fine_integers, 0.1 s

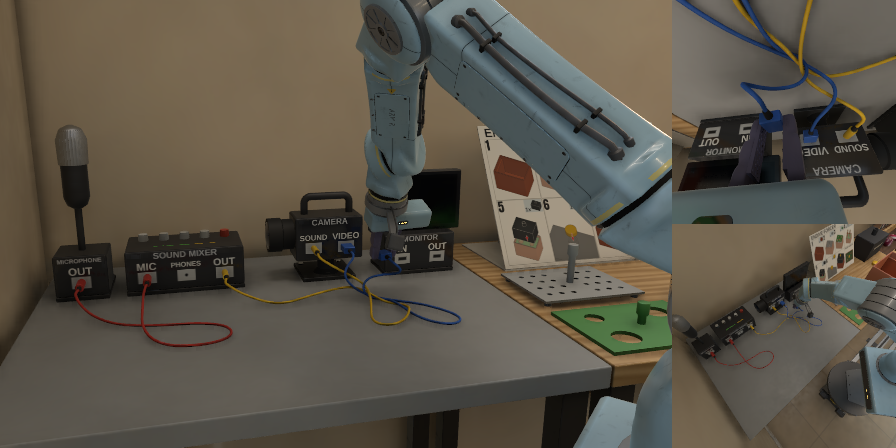R 583 -264 77, 28 -23 -93, 58 81 -2, 20. Camera 62 598 372, 56 -79 -24, -82 -58 0
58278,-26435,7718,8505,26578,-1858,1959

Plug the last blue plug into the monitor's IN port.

60962,-28656,6307,9625,25938,-1912,23
